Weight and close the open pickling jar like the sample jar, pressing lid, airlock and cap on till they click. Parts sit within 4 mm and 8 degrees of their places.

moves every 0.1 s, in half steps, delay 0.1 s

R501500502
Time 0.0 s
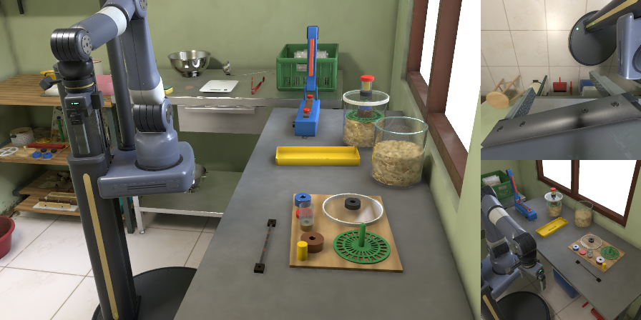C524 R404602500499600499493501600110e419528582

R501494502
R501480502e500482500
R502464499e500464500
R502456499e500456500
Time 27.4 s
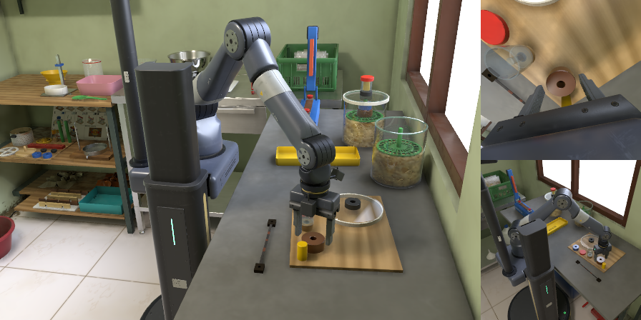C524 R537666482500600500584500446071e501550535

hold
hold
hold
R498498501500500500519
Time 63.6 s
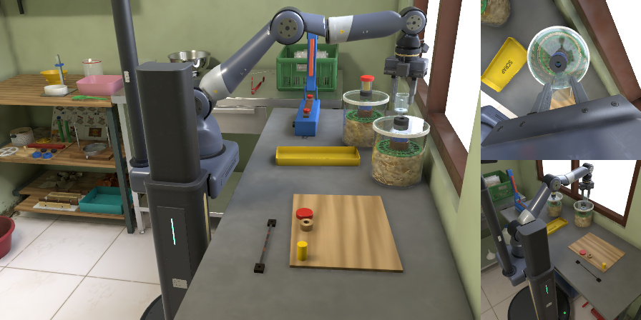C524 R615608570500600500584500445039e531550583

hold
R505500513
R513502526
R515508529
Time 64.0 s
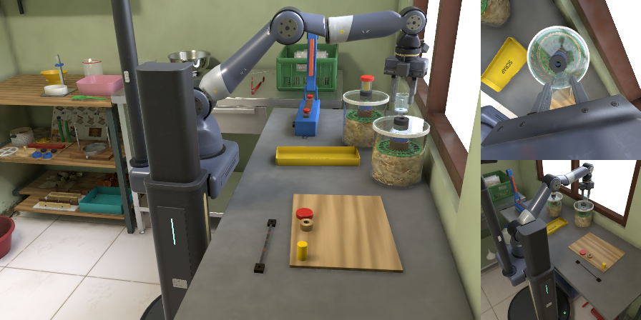C524 R616608572500600500584500445039e533551584

R511512524
R505516513
R501516504
R497514500
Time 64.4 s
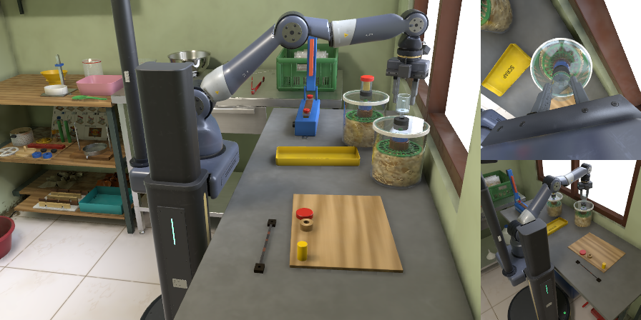C524 R618611576500600500584500445039e534554586

R497512500
R497506500
hold
hold
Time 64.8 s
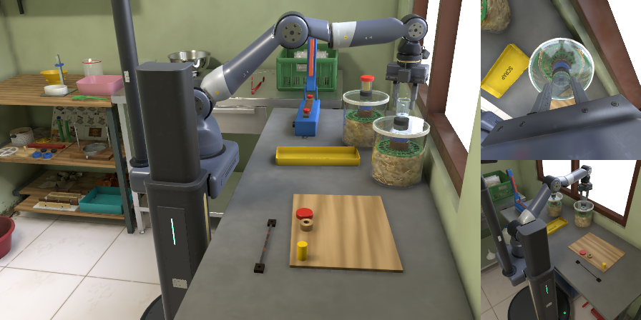C524 R618614575500600500584500445039e534553586

R498506501
R498514501
R496520501
R497520500
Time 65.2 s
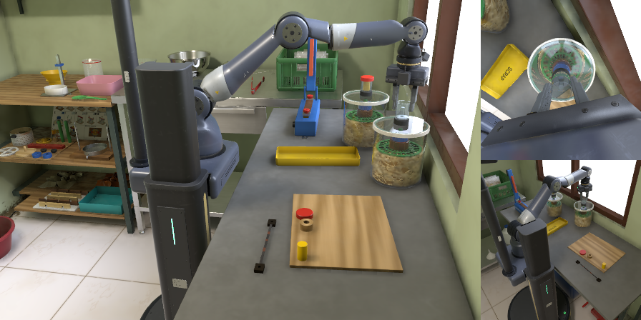C524 R618615576501600500584500445039e534553586

R497528500
R497536500
hold
R497536500
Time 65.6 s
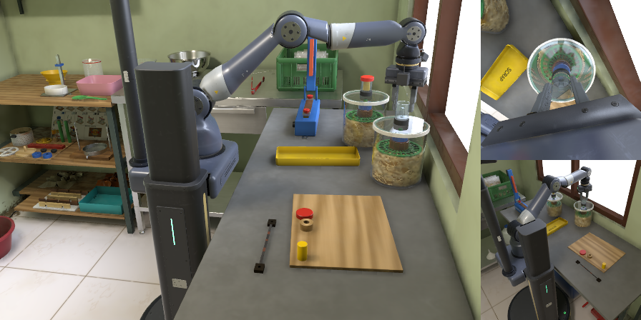C524 R618616576501600500584499445039e534553586

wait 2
R497522500
R497512500
R497504500
R497498500
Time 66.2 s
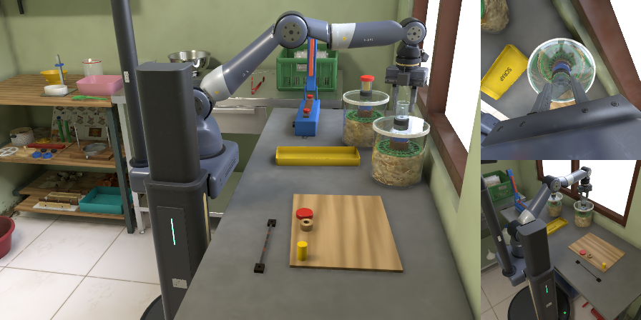C524 R618616576501600500584500445039e534553586

R497496500498500501500
hold
hold
R497496500498500501515
hold
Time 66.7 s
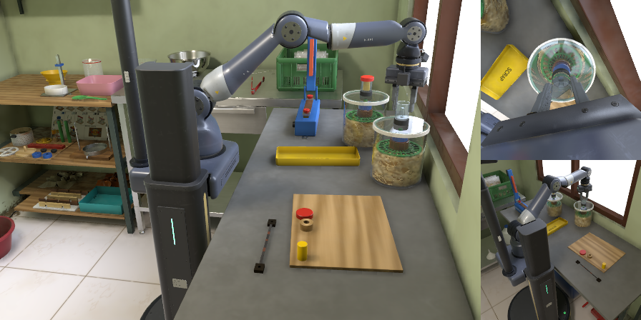C524 R618615576501600500584499445042e534553586

hold
hold
R497486502
R497464502
